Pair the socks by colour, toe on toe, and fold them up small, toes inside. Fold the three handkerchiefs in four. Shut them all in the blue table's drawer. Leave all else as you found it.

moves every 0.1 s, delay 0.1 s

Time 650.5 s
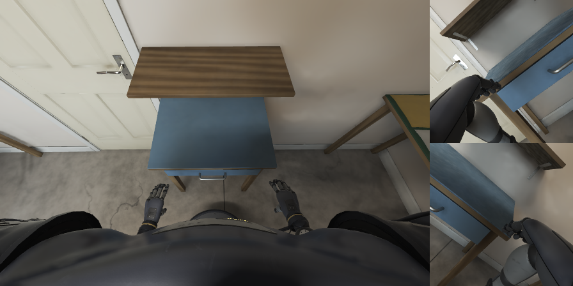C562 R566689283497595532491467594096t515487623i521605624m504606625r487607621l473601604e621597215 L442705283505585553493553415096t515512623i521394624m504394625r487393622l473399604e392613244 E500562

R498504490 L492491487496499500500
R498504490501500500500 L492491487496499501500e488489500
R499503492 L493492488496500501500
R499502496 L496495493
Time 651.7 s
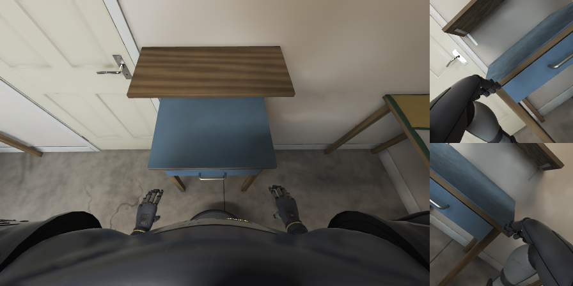C562 R565691278497594534491466594096t515487623i521605624m504606625r487607621l473601604e620597213 L438701276504588547493547412096t515512623i521394624m504394625r487393622l473399604e387608243 E500562

hold
hold
hold
hold
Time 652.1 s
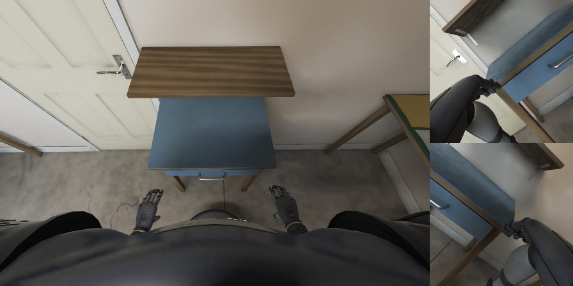C562 R565691278497594534491466594096t515487623i521605624m504606625r487607621l473601604e620597213 L438701276504588547493547412096t515512623i521394624m504394625r487393622l473399604e387608243 E500562

done
